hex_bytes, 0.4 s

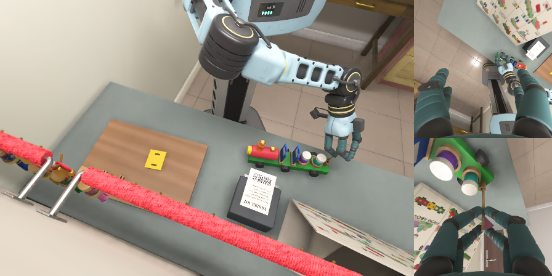R 404 568 289, 33 81 -48, 81 2 58, 1, tips 19 -8 131, 19 9 132, -19 7 131, -19 -6 131. L 524 202 286, 0 100 0, -97 0 -24, 112, tips 19 66 131, 19 -66 131, -19 -66 131, -19 66 131. Base. Camera 1463, 2 86 51, 100 -3 0

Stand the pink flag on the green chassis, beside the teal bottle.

80C7F180A800800800FF2800800800800800800800800800800800800800800800800800800000800800800800800800800800800800800800800800800
